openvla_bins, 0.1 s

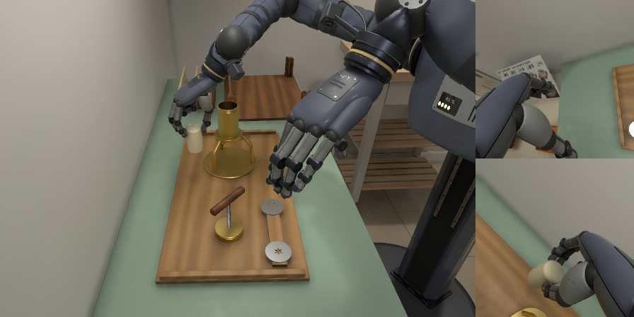R -107 -72 834, 0 81 58, -97 15 -21, 32, tips 15 24 124, 24 72 125, 7 72 125, -10 41 57, -22 41 52. L 99 9 469, 1 81 58, 86 -30 41, 96, tips 15 12 123, 21 -106 124, 4 -106 125, -13 -107 122, -28 -104 102. Base. Camera 622, -1 -81 -58

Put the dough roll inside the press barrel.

134 110 125 129 134 133 45 128 129 128 128 128 128 128 128 128 128 128 128 128 128 128 128 128 128 128 128 128 255 128 128 128 128 128 128 128 128 128 128 128 128 128 128 128 128 128 128
